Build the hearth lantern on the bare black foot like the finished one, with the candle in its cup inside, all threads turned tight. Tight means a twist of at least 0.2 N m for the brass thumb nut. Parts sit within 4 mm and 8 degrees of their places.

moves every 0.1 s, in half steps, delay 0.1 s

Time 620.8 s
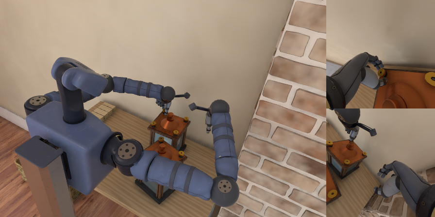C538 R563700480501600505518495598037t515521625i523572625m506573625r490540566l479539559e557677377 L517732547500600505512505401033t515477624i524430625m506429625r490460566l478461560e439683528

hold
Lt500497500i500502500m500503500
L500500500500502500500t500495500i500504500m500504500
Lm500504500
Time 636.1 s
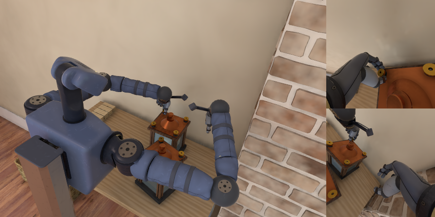C538 R563700480501600505518495598037t515521625i523572625m506573625r490540566l479539559e557677377 L517733547501600505483505402022t515472624i524436626m506434625r490460566l479461559e430683536

L496498502498606499500t503468486i497516494m499516493l501500497
L496498502498606499500t503465484i497517494m499517493r500500497
L496498505501596498500r500500497l501499497e435504527
L496496505501584498500t501469486e453494517
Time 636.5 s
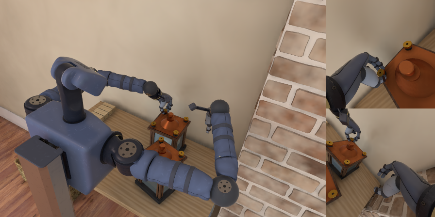C538 R563700480501600505519495598037t515521625i523572625m506573625r490540566l479539559e557677377 L517733546503600503424505435016t517468623i523438625m505436624r491460563l479461557e416683543

L498498506498578499500t500472488i498514495m500515494r500500497
L500498507498574499500t499476490i498513495m500513494r499500497l500500498
L501498508498572499500t498479492i499510496m501511495l500500498
L501498508500572500500t497482494i499508497m501509496r500499498
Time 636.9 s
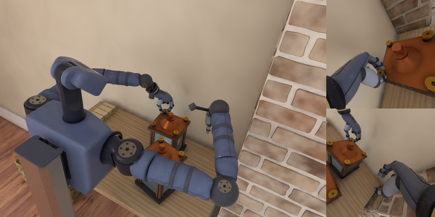C538 R563700479501600505519494598037t515521625i523572625m506573625r490540566l479539559e557677377 L516733546505600501401505489016t518468623i523439625m505436625r490460559l479460554e410684545

L501498508500576500500t497484495i499507498m500508497r500499498l500499498
L504498508498580499500t496485495i498507498
L504498508498576499500m500507497r500499499
L504498505498570499500t496483494m500507497l500499499e588482455
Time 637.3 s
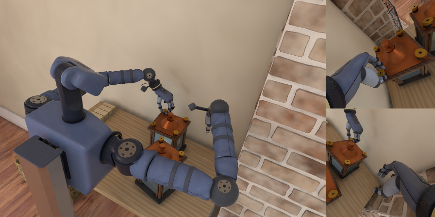C538 R563700479501600505518494598037t515521625i523572625m506573625r490540566l479539559e557677377 L516733547504600498411505545017t517470624i524438625m506436625r490459557l479459551e418690541

L504498505498552499500t496481493i498509497m500509496r500498499
L505498504500526500500t496480493i498510497m500510496l500499500
Lt496479492
Li499511496m500511496r499499500
